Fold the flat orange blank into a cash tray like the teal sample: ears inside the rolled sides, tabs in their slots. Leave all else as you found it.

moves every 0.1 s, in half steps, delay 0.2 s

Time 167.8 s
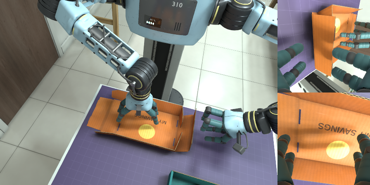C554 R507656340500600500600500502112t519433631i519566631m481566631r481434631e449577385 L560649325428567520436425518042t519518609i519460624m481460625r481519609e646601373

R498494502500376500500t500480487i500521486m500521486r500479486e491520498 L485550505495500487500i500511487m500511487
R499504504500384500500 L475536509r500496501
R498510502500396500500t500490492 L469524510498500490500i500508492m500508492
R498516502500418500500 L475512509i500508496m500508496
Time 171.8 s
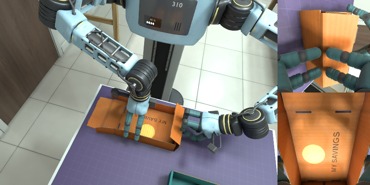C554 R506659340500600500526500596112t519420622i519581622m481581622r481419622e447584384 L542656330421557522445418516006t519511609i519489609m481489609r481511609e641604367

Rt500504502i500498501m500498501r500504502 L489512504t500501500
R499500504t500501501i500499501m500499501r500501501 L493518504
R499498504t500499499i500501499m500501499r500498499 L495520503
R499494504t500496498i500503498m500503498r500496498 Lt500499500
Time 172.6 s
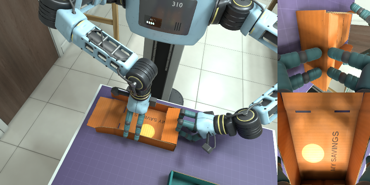C554 R507657341500600500527500596112t519411617i519588618m481588618r481411618e447583384 L540658331421557522445418516007t519513610i519489608m481489608r481513609e640605366

R500440500500572500500t500513508i500488507m500488507r500508504e506462509 Lt500497499m500499502
R506446499500600500500t500510505i500491505m500491505r500510506e512460508 Lr500496499
R512456498500616500500t500511506i500487507m500487507r500511507e517466505
R518472496500622500500t500511507r500511508e527468501 Lt500496499
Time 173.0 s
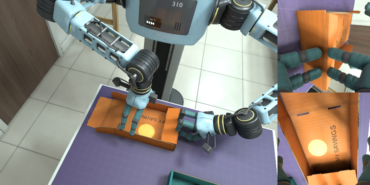C554 R507649340500600500550500586112t519422624i519578624m481578624r481418621e447579385 L540658331421557522445418516007t519513610i519489608m481489608r481513609e640605366

R524486495500626500500t500501500i500497501m500497501r500505502 Li500499503m500499502r500496499
R529494492500626500500t500510504i500483506m500483506r500519507 Lr500495499
R531498492500620498500t500503501i500498501m500498501r500507503e539484492 Lt500496498m500499502
R527500492500600498500t500515506i500481506m500481506r500522507 L493510504m500499502r500495498
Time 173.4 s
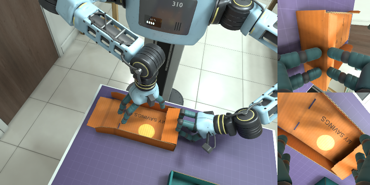C554 R510644339499600500594501534112t519430629i519568629m481568629r481429628e450574385 L540658331421557522445418516007t519512610i519489609m481489609r481512610e640605366

R520500496500578500500t500499500i500505499m500505499r500497499
R510500498500548500500r500494498
Lt500496497
R498500500 Lt500495497r500494497
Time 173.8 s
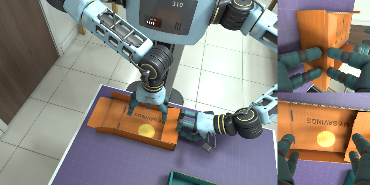C554 R515644338500600500598501479105t519439632i519559633m481559633r481441633e456571384 L540658331421557522445418516007t519512610i519489609m481489609r481512610e639605366

hold
Rr500499500 Li500499503
hold
hold
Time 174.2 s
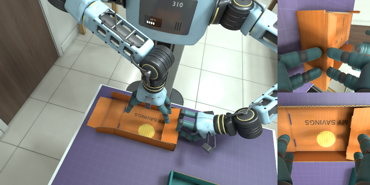C554 R515644338500600500596500473112t519435631i519566631m481566631r481434631e457571384 L540658331421557522445418516006t519512610i519489609m481489609r481512610e639605365

Lt500495497r500494497
R496500501
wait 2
R502514498
R505528497 L493510504r500493496
R509542496 Lt500495496m500499502
R510548498
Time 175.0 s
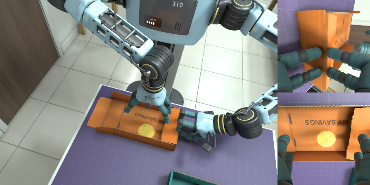C554 R515645338500600500596500473112t519435631i519566631m481566631r481434631e457572384 L540658331421557522445418516006t519511609i519489609m481489609r481512610e639605365

R508552498 Li500499503
R504554499e514520489
R506552499 L493508504t500495497m500500503
R510548498
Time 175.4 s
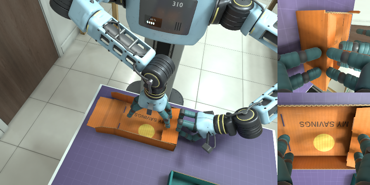C554 R517652337500600501596501473112t519435631i519566631m481566631r481434631e459575382 L540658331421557522445418516006t519511609i519489609m481489609r481511609e639605365

R518540496 L493506504
R521530494m500499500 L493504504
R524520495 L496504503
R522512496 L498502502t500497499i500499503m500500502
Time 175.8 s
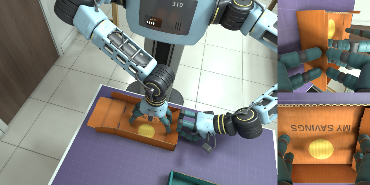C554 R518660337500600501596500473112t519435631i519566631m481567631r481434631e461579380 L540658331421557522445418516005t519510608i519489609m481489609r481511609e639605365

R520508496 Lt500499500
R518506496 L498502502r500497498
R516502497m500503499 Lt501500500
R512502500i500505498m500504499 L498504502t500501500r500498498
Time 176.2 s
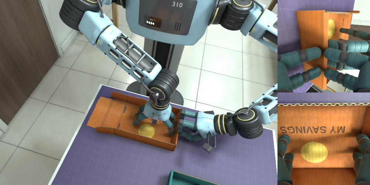C554 R522663336500600500596500473112t519435631i519564632m481564632r481434631e465581379 L540658331421557522445418516003t519508608i519489610m481488610r481508608e640605366

R508502500m500505499 L498508502i500499501m500501500r500498498
Ri500507497m500506498 L498512502t500501500r500499498
R502502502i500507497m500507497 L498516502t500501501r500499499
R500504502i500508497m500507497 L498520502m500499500
